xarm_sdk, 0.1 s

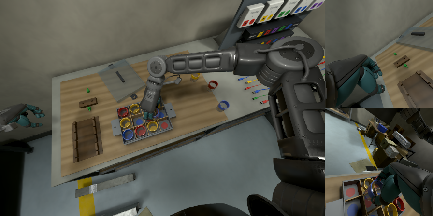R 436 -52 159, 0 0 -100, -70 72 0, 44, tips 16 17 124, 24 76 125, 6 76 125, -10 43 56. L 546 420 200, 0 0 -100, -100 1 0, 27, tips 15 -26 124, 23 -68 125, 6 -68 125, -10 -40 66. Base. Camera 216 -20 697, 38 -14 -91, -34 -94 0
right.set_servo_cartesian([436.1, -52.4, 158.6, -179.8, 0.0, -135.7])
right.set_gripper_position(394)
right.move_thumb(15.5, 16.8, 124.3)
right.move_index(23.7, 76.0, 125.3)
right.move_middle(6.1, 76.4, 125.4)
right.move_ring(-10.0, 42.8, 55.7)
left.set_servo_cartesian([546.5, 419.9, 200.2, 179.9, 0.1, -90.5])
left.set_gripper_position(241)
left.move_thumb(14.7, -25.7, 124.2)
left.move_index(23.4, -67.7, 125.0)
left.move_middle(6.2, -68.1, 125.1)
left.move_ring(-10.1, -40.1, 65.9)
base.move(0.0, 0.0, 0.0)

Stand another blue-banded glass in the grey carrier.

right.set_servo_cartesian([449.6, 3.4, 157.6, -179.9, 0.5, -135.8])
right.set_gripper_position(261)
right.move_thumb(16.2, 30.1, 122.4)
right.move_index(22.9, 68.5, 124.3)
right.move_middle(6.1, 69.1, 123.8)
right.move_ring(-10.0, 42.9, 55.6)
left.set_servo_cartesian([546.4, 419.8, 200.3, 179.9, 0.0, -90.5])
left.set_gripper_position(243)
left.move_thumb(14.8, -25.4, 124.3)
left.move_ring(-10.2, -40.1, 66.0)
base.move(0.0, 0.1, 0.0)
